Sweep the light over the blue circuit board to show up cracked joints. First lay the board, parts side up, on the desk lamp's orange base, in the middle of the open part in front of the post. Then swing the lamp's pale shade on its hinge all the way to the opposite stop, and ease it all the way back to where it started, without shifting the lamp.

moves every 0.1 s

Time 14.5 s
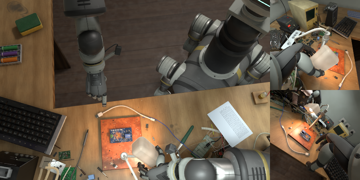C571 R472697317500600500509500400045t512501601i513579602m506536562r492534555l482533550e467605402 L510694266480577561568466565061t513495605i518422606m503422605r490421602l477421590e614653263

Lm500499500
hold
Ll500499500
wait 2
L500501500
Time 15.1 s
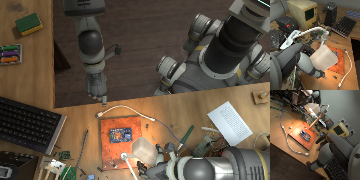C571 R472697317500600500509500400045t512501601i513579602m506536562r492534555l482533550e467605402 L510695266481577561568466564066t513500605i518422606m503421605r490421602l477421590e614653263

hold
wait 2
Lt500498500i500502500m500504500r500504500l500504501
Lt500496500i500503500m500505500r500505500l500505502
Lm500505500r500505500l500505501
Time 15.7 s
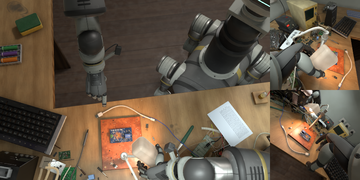C571 R472697317500600500509500400045t512501601i513579602m506536562r492534555l482533550e467605402 L510695266481577561568466564062t513498605i518423606m504424605r490424602l477425592e614653263

Lt500496500i500503500m500505500r500505500l500504500
Lt500496500i500503500m500505500r500505500
Li500503500m500505500r500505500l500504500
Lt500496500i500503500m500505500r500505500l499504500
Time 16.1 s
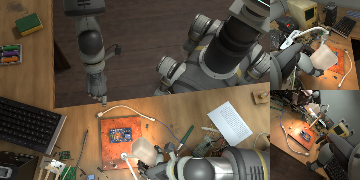C571 R472697317500600500509500400045t512501601i513579602m506536562r492534555l482533550e467605402 L510695266481577561568466564053t513494605i517427606m504430605r490430602l477430592e614653263

Li500503500m500505500r500505500l499504500
Lt500496500i500503500m499500500r500505500l500504500
L500500500t500501500i500504500m500499500r500499500l500504500
Ll500505500
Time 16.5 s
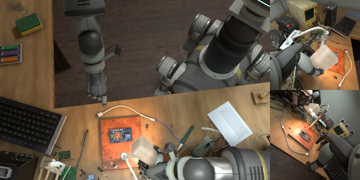C571 R472697317500600500509500400045t512501601i513579602m506536562r492534555l482533550e467605402 L510695266481577561569466564049t513493605i517431606m503431605r490432602l477436592e614653263

Li500504500
Li500505500l500504500
Lt500493500i500503500m500502500r500501500l500497500
Lt501480498i500509499m500506499r500502500
Lt502468493i500515497m500509498r500504500
Lt502467492i500517496m500509498r500504499
Lt502466490i499520495m500512497r500505499l500501500
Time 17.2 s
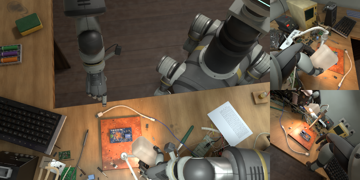C571 R472697317500600500509500400045t512501601i513579602m506536562r492534555l482533550e467605402 L510695266481577561569465564044t513489605i518433605m503433605r490432602l477435592e614653263

Li499521495l500503500
hold
hold
L500500501500497500500
L500500503500493500500
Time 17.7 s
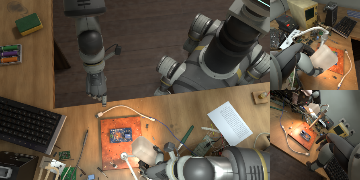C571 R472697317500600500509500400045t512501601i513579602m506536562r492534555l482533550e467605402 L510695267480576561567465566044t513490604i517434605m503433605r489433602l477438592e614653263

L500500506500489501500
L500500508500486500500
L499500510500484500500
L499500511499483500500
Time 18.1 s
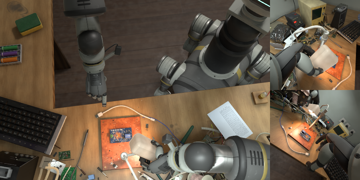C571 R472697317500600500509500400045t512501601i513579602m506536562r492534555l482533550e467605402 L509695270467576556552465578044t512490604i517434605m503434605r489433602l477438592e616655264

L498500511499483500500e499505502
L497501510500483500500
L497500510500483500500
L496500510500483500500
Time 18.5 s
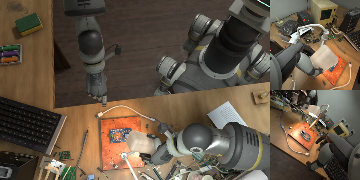C571 R472697317500600500509500400045t512501601i513579602m506536562r492534555l482533550e467605402 L507695274454576546531465589044t513490604i517434605m503434605r489433602l477438592e615658265

L495501510500483500500
L495500509499483500500
L494500509499483500500
L494500508500483499500e483506508
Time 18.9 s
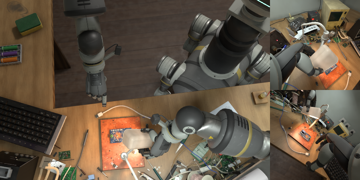C571 R472697317500600500509500400045t512501601i513579602m506536562r492534555l482533550e467605402 L505695278444576533508465593044t513490604i517434605m503434605r489433602l477438592e609663269

L493500508500483499500e481505508
L492500508499483500500e480506511
L492500507499483500500e480506512
L492500507500483500500
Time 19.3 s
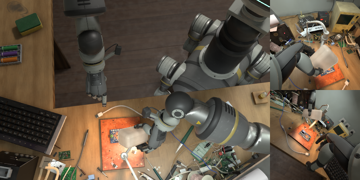C571 R472697317500600500509500400045t512501601i513579602m506536562r492534555l482533550e466605402 L501695281438576518485465593044t512490604i517434605m503434605r489433602l477438592e601665273

L491501506500483499500
L491501505499484499500
L492500505499485500500
L492500504500485500500
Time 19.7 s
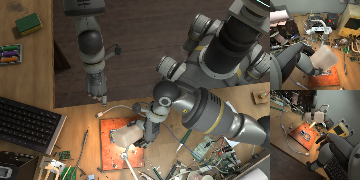C571 R472697317500600500509500400045t512501601i513579602m506536562r492534555l482533550e467605402 L497695283435576504464465586044t512490604i517434605m503434605r489433602l477438592e592667279

L492501503500487499500
L494501502499490499500
L497500501499493500500
L498500500500496500500
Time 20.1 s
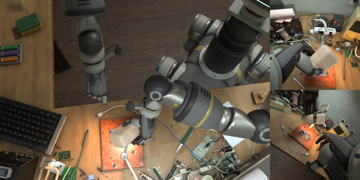C571 R472697317500600500509500400045t512501601i513579602m506536562r492534555l482533550e467605402 L495695283435576495453465581044t512490604i517434605m503434605r489433602l477438592e586668284

L499500500500498499500
hold
hold
L501500499500501500500e501497496
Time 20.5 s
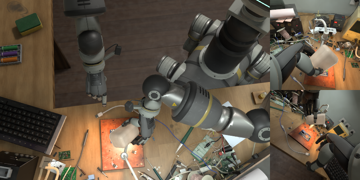C571 R472697317500600500509500400045t512501601i513579602m506536562r492534555l482533550e466605402 L495695283436576495452465581044t513490604i517434605m503434605r489433602l477438592e586668284

L503500499500503500500
L505500498499506500500
L506500498499508500500
L508500497500511499500
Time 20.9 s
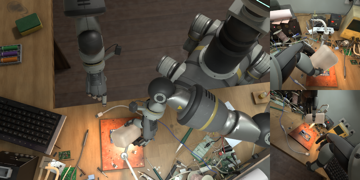C571 R472697317500600500509500400045t512501601i513579602m506536562r492534555l482533550e466606402 L496695283435576501461465585044t513490604i517434605m503434605r489433602l477438592e589667281

L508500496500513499500
L509500495500514500500
L509500495500514500500
L509500494499514500500e518494486
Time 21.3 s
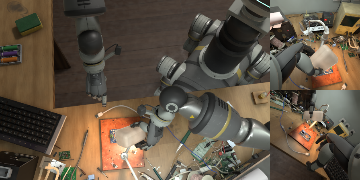C571 R472697317500600500509500400045t512501601i513579602m506536562r492534555l482533550e466606402 L500695282437576515479465591044t513490604i517434605m503434605r489433602l477438592e597667276

L508500494499514499500e518492486
L508500493500514499500
L508500493500514500500
L507500493500514500500
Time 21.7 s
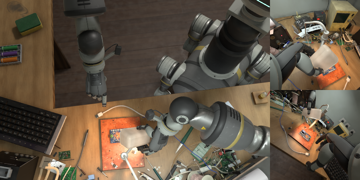C571 R472697317500600500509500400045t512501601i513579602m506536562r492534555l482533550e467605402 L503695279441576528499465594044t513490604i517434605m503434605r489433602l477438592e605664271

L507500492500514500500
L506500492499514500500
L506500491499514500500
L506500491500514500500
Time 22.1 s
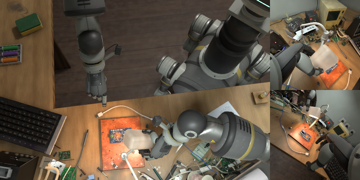C571 R472697317500600500509500400045t512501601i513579602m506536562r492534555l482533550e466606402 L506695277449576539519465592044t513490604i517434605m503434605r489433602l477438592e611662268

L505500491500514500500e511489491
L504500490499514500500
L504500490499514500500
L504500490500514500500
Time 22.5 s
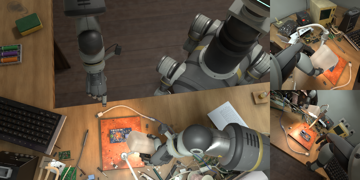C571 R472697317500600500509500400045t512501601i513579602m506536562r492534555l482533550e467605402 L508695273458576549538465586044t513490604i517434605m503434605r489433602l477438592e615658265

L503500490500514500500
L502499489499514500500
L502499490499514500500
L501500490500514500500
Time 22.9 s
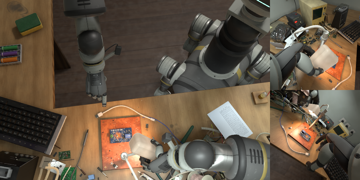C571 R472697317500600500509500400045t512501601i513579602m506536562r492534555l482533550e466606402 L509695270470576557555465576044t513490604i517434605m503434605r489433602l477438592e616655263

L501500490500513501500
L500499491499511501500
L500499492499510500500
L500499494499509500500
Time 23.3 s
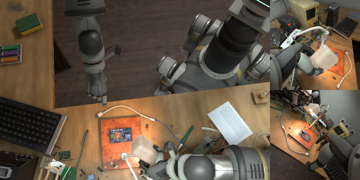C571 R472697317500600500509500400045t512501601i513579602m506536562r492534555l482533550e466605402 L510695267480576561567465566044t513490604i517434605m503434605r489433602l477438592e614653262

L499499495500507501500
L500499496500504501500
L500500497499502500500
L500500498499501500500
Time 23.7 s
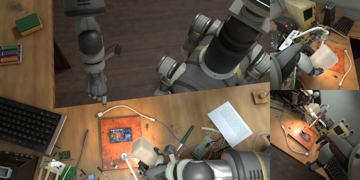C571 R472697317500600500509500400045t512501601i513579602m506536562r492534555l482533550e466605402 L510695265483576562571465562044t513490604i517434605m503434605r489433602l477438592e613653262

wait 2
Lt502473494i500515497m500508498r500503500
Lt500491499i500505499m500503499r500501500
Lt500501500i500499500m500499500r500499500
Ll500499500
Li500499500m500499500r500499500l500498500
Lt500499500i500499500m500499500r500499500
Lt500502500i500497500m500497500r500497500l500496500
Lt500506500i500494500m500494500r500493500l500491500
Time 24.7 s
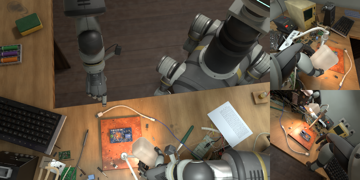C571 R472697317500600500509500400045t512501601i513579602m506536562r492534555l482533550e467605402 L510695265483577562571466562049t513493604i517431605m503432605r489431602l477436592e613652262

Lt500508500i500491500m500491500r500490500l500489500
Lt500507500i500491500m500490500r500490500l500489498
Lt500503500i500495500m500494500r500494500
Lr500498500l500495498
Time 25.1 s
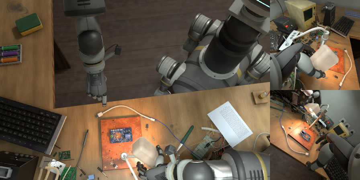C571 R472697317500600500509500400045t512501601i513579602m506536562r492534555l482533550e467605402 L510695265483577562571466562067t513501604i517422605m503421605r489420602l477423591e613653262

L500499499
L504495494
L509491489e508491495
L514485489
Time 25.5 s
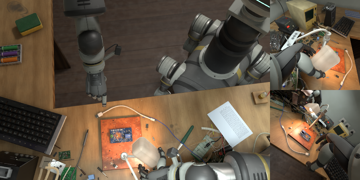C571 R472697317500600500509500400045t512501601i513579602m506536562r492534555l482533550e467605402 L512693263483577562571466562067t513501604i517422605m503421605r489420602l477420590e615651261

L516480494
L517475506
L518471519
L519469526
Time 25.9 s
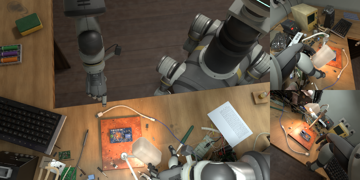C571 R472697317500600500509500400045t512501601i513579602m506536562r492534555l482533550e467605402 L519683265483577562571466562067t513500604i517422605m503421605r489420602l477420590e623646259

L518470526
L514476520
L510484514
L505492507
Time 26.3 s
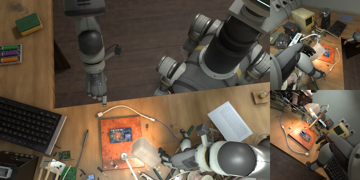C571 R472697317500600500509500400045t512501601i513579602m506536562r492534555l482533550e467605402 L525672274483577562571466562067t513500604i517422605m503421605r489420602l477420590e629643258

hold
L500500500
L500500500
hold
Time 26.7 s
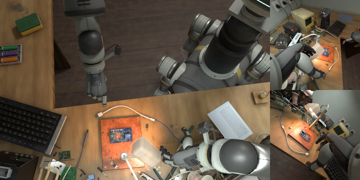C571 R472697317500600500509500400045t512501601i513579602m506536562r492534555l482533550e467605402 L526671275483577562571466562067t513500604i517422605m503421605r489420602l477420590e629643258

hold
hold
hold
hold
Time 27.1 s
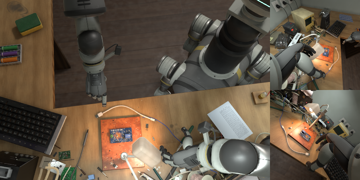C571 R472697317500600500509500400045t512501601i513579602m506536562r492534555l482533550e467605402 L526671275483577562571466562067t513500604i517422605m503421605r489420602l477420590e629643258

done
